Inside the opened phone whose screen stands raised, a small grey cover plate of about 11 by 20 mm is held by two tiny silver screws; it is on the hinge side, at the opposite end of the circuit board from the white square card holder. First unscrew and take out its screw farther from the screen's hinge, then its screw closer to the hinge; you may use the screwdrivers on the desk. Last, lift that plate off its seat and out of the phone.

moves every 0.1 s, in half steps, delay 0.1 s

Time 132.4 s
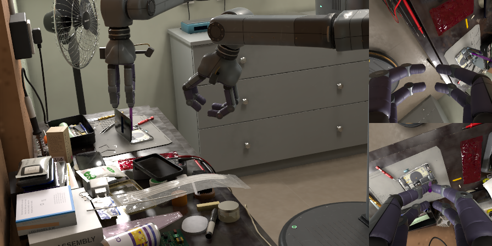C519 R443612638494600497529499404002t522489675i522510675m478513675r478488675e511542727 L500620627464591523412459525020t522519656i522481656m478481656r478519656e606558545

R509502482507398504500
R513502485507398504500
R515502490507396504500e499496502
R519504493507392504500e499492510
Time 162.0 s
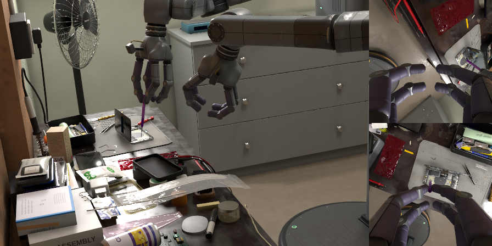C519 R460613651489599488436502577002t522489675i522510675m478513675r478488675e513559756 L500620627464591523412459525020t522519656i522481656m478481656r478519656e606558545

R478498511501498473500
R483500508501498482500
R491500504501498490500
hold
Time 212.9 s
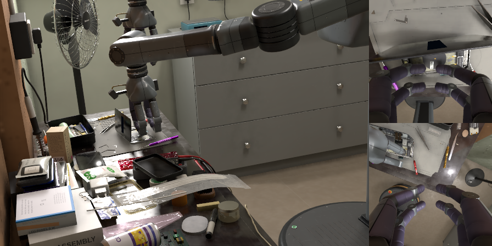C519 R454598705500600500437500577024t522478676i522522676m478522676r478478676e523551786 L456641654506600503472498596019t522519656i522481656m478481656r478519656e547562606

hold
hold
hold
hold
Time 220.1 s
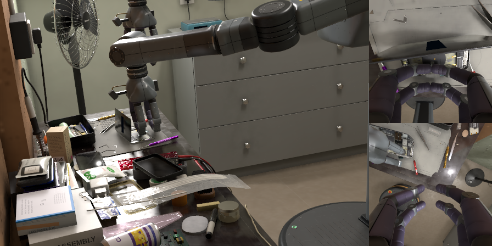C519 R454598705500600500437500577024t522478676i522522676m478522676r478478676e523551786 L456642654505600503472499596000t522510655i522493655m478492655r478508656e547562605

Lt500509501i500489500m500488500r500512500
Li500491501m500490501
Lm500495501
Lt500501500r500501501
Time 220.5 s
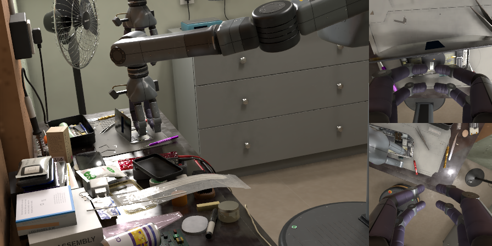C519 R454598705500600500437500577024t522478676i522522676m478522676r478478676e523551786 L456642654504600503472499596016t522518656i522483656m478481656r478519655e547562605

Li500499500
Lm500501500r500499500
hold
hold
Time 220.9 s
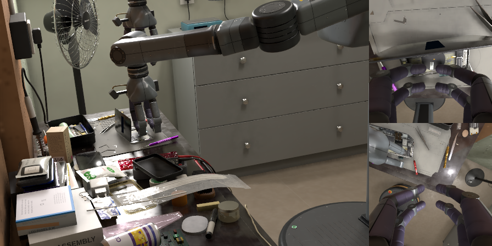C519 R454598705500600500437500577024t522478676i522522676m478522676r478478676e523551786 L456642654504600503472498596018t522519656i522482656m478480656r478520656e547562605

Lm500501500r500499500
hold
hold
L500500500
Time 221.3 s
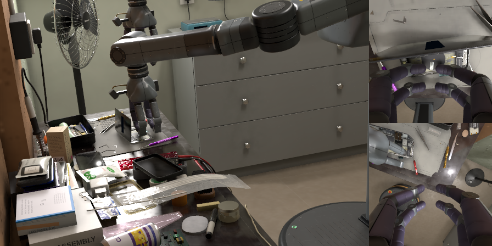C519 R454598705500600500437500577024t522478676i522522676m478522676r478478676e523551786 L456642654504600503472498596018t522519656i522482656m478481656r478519656e547562605

hold
hold
hold
hold
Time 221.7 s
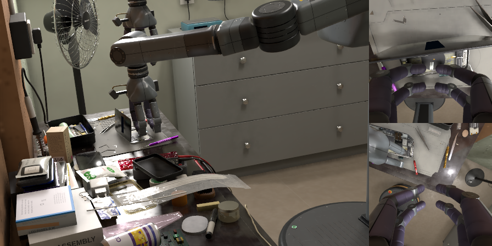C519 R454598705500600500437500577024t522478676i522522676m478522676r478478676e523551786 L456642654504600503472498596018t522519656i522482656m478481656r478519656e547562605

hold
hold
hold
hold
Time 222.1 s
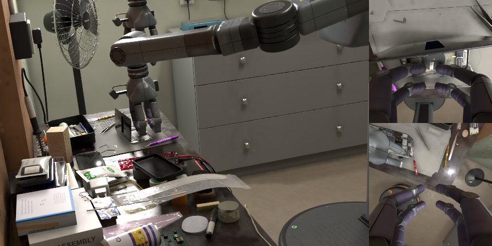C519 R454598705500600500437500577024t522478676i522522676m478522676r478478676e523551786 L456642654504600503472498596018t522519656i522482656m478481656r478519656e547562605

hold
hold
L500504500
L499508502
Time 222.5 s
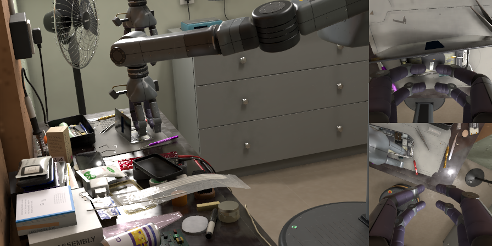C519 R454598705500600500437500577024t522478676i522522676m478522676r478478676e523551786 L456642654504600503472498596018t522519656i522482656m478481656r478519656e547562605

L501508502
L502506501
L500504500
L500504500
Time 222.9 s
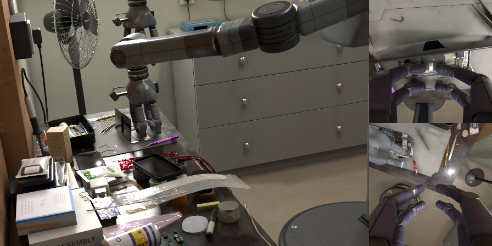C519 R454598705500600500437500577024t522478676i522522676m478522676r478478676e523551786 L456644654504600503472499596018t522519656i522482656m478481656r478519656e547562606

hold
hold
hold
Li500499501
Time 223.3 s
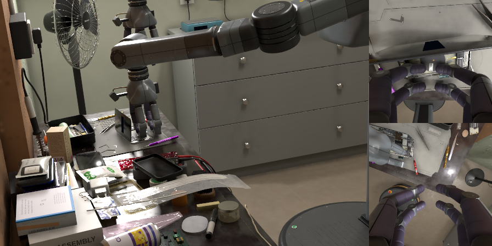C519 R454598705500600500437500577024t522478676i522522676m478522676r478478676e523551786 L456644655504600503472498596018t522519656i522482655m478481656r478519656e547562606

hold
Lt500499500i500500501m500501500r500499500
Lt500495500i500504501m500505500r500495500
hold
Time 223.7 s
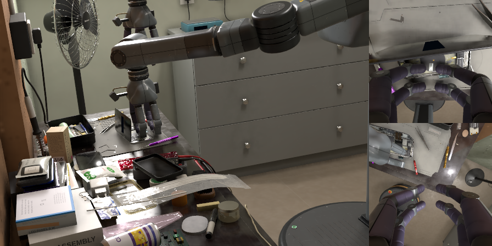C519 R454598705500600500437500577024t522478676i522522676m478522676r478478676e523551786 L456644655504600503472499596017t522518656i522482656m478482656r478518656e547562606

Lt500496500i500505500m500505500r500495500
Lt500497500i500505500m500505500r500495500
Lt500497500i500505500m500505500r500495500
Lt500497500i500504501m500505500r500495500
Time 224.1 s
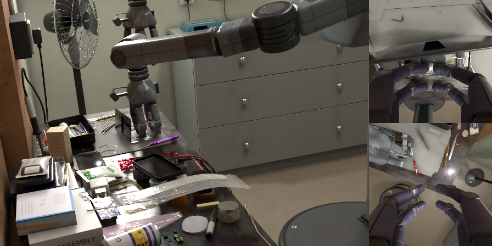C519 R454598705500600500437500577024t522478676i522522676m478522676r478478676e523551786 L456644654504600503472499596005t522512656i522488655m478488656r478512656e547563606

Lt500497501i500504501m500505500r500495500
Lt500501500i500501500m500501499r500499499
Lt500499499i500503498m500503498r500497498
Lt500498498i500504497m500503497r500497497
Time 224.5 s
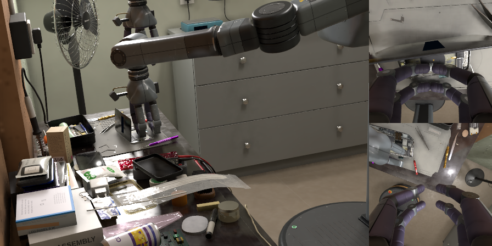C519 R454598705500600500437500577024t522478676i522522676m478522676r478478676e523551786 L456644654504600503472498596002t522511656i522490656m478491656r478509656e547562606

Lt500497499i500505498m500505498r500496498
Lt500497498m500504498r500496498
hold
hold
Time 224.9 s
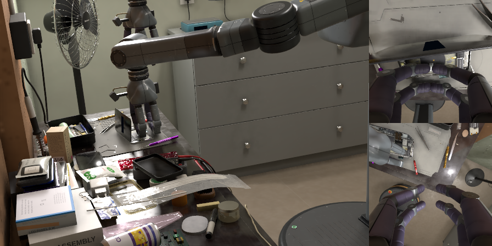C519 R454598705500600500437500577024t522478676i522522676m478522676r478478676e523551786 L456644654504600503472498596002t522511656i522490656m478493655r478508655e547563606

hold
hold
hold
hold
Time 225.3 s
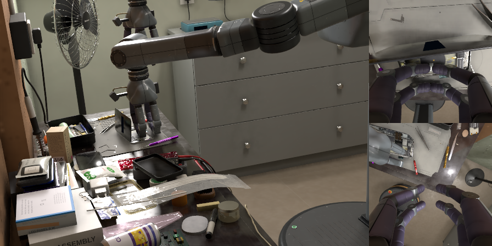C519 R454598705500600500437500577024t522478676i522522676m478522676r478478676e523551786 L456644654504600503472499596002t522511656i522490656m478493655r478508655e547563606

Lt500497499i500504498m500503499r500497499
Lt500498499i500503498m500502499r500498499
Li500503499
Lm500501499r500498499
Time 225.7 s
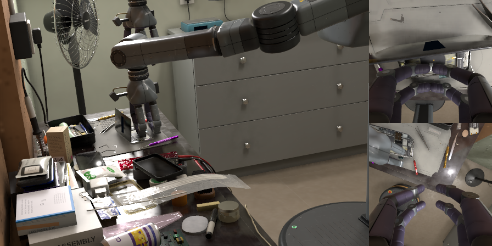C519 R454598705500600500437500577024t522478676i522522676m478522676r478478676e523551786 L456644654504600503472499596002t522511656i522490656m478492655r478508655e547563606

Li500502499r500499499
hold
Lt500499500
Lr500499500
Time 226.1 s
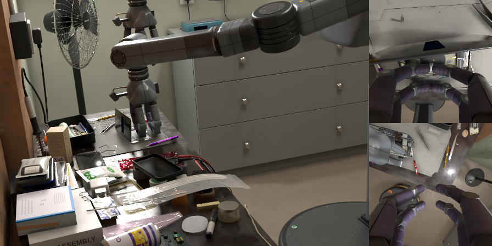C519 R454598705500600500437500577024t522478676i522522676m478522676r478478676e523551786 L456644654504600503472498596002t522511656i522490655m478492655r478509655e547563606

Lm500501500
hold
hold
hold
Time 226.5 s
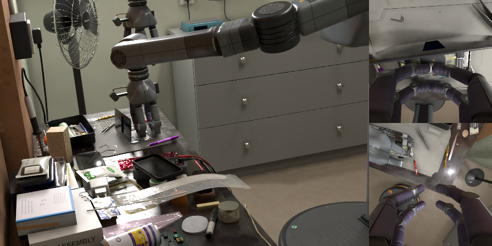C519 R454598705500600500437500577024t522478676i522522676m478522676r478478676e523551786 L456644655504600503472498596001t522511656i522490655m478492656r478509656e547563606

hold
hold
hold
hold
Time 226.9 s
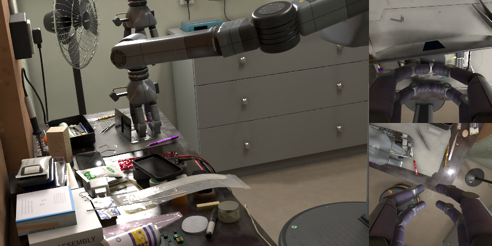C519 R454598705500600500437500577024t522478676i522522676m478522676r478478676e523551786 L456644655504600503472498596002t522511656i522490655m478492656r478509656e547563606

hold
hold
hold
L500496500
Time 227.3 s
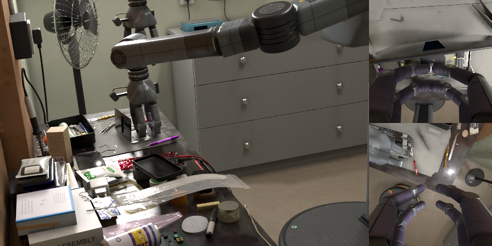C519 R454598705500600500437500577024t522478676i522522676m478522676r478478676e523551786 L456644655504600503472498596002t522511656i522490655m478492656r478509656e547563606

L500490500
L500484500i500501500
L501482498
L501486498
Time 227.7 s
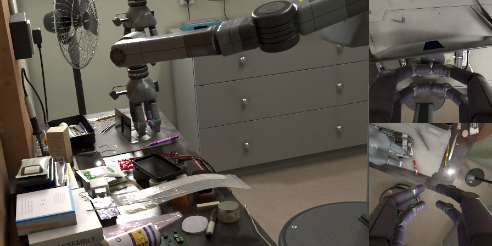C519 R454598705500600500437500577024t522478676i522522676m478522676r478478676e523551786 L456641654504600503472499596000t522511656i522492655m478492656r478509656e547561605

L500494500r500498499
hold
Li500501500
hold
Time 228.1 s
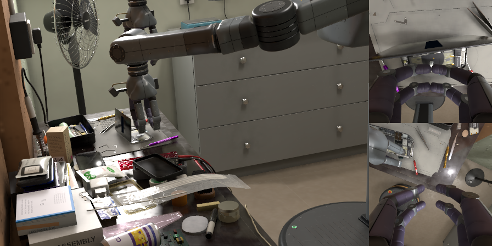C519 R454598705500600500437500577024t522478676i522522676m478522676r478478676e523551786 L456640654504600503472499596000t522511656i522492655m478492656r478508656e547561605

Lm500502499
hold
hold
hold
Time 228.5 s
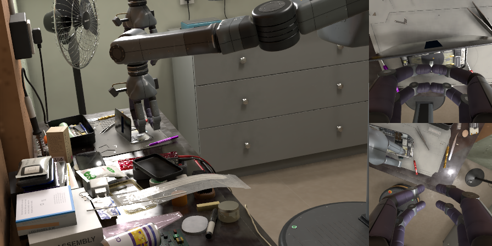C519 R454598705500600500437500577024t522478676i522522676m478522676r478478676e523551786 L456640654504600503472498596000t522511656i522492655m478492656r478508656e547561605

hold
hold
hold
hold
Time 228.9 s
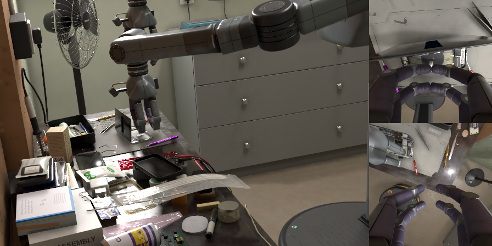C519 R454598705500600500437500577024t522478676i522522676m478522676r478478676e523551786 L456640654504600503472498596000t522511656i522492655m478492656r478508656e547561605

hold
hold
hold
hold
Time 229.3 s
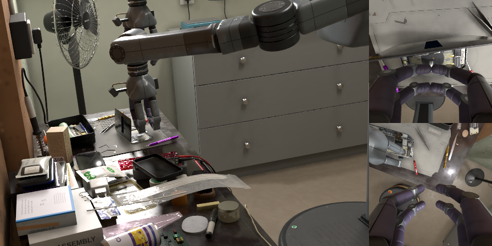C519 R454598705500600500437500577024t522478676i522522676m478522676r478478676e523551786 L456640654504600503472498596000t522511656i522492655m478492656r478508656e547561605

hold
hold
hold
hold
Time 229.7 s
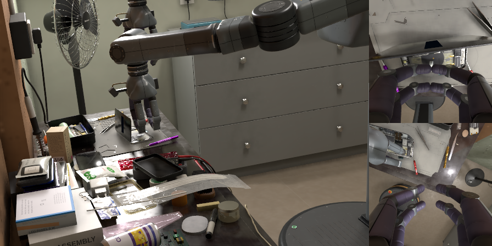C519 R454598705500600500437500577024t522478676i522522676m478522676r478478676e523551786 L456640654504600503472498596000t522511656i522492655m478492656r478508656e547561605

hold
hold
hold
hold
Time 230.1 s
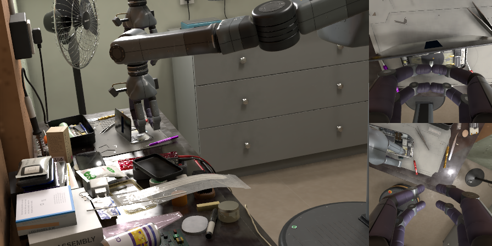C519 R454598705500600500437500577024t522478676i522522676m478522676r478478676e523551786 L456640654504600503472498596000t522511656i522492655m478492656r478508656e547561605

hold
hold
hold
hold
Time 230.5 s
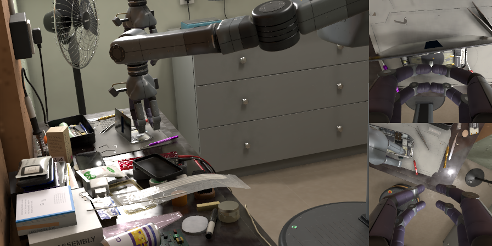C519 R454598705500600500437500577024t522478676i522522676m478522676r478478676e523551786 L456640654504600503472498596000t522511656i522492655m478492656r478508656e547561605

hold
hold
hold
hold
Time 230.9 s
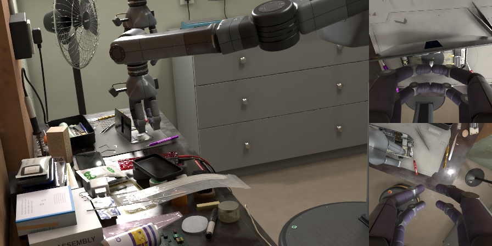C519 R454598705500600500437500577024t522478676i522522676m478522676r478478676e523551786 L456640654504600503472498596000t522511656i522492655m478492656r478508656e547561605

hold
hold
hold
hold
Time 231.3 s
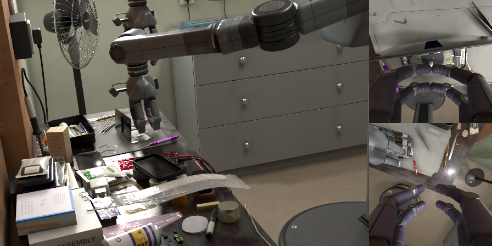C519 R454598705500600500437500577024t522478676i522522676m478522676r478478676e523551786 L456640654504600503472498596000t522511656i522492655m478492656r478508656e547561605

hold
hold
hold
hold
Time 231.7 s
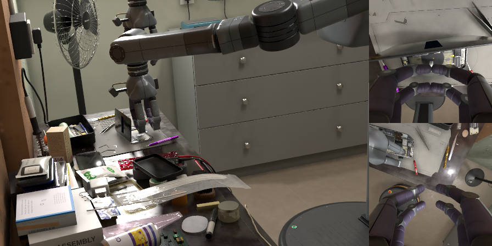C519 R454598705500600500437500577024t522478676i522522676m478522676r478478676e523551786 L456640654504600503472498596000t522511656i522492655m478492656r478508656e547561605

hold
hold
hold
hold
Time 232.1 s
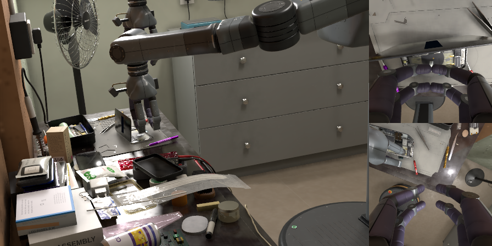C519 R454598705500600500437500577024t522478676i522522676m478522676r478478676e523551786 L456640654504600503472498596000t522511656i522492655m478492656r478508656e547561605

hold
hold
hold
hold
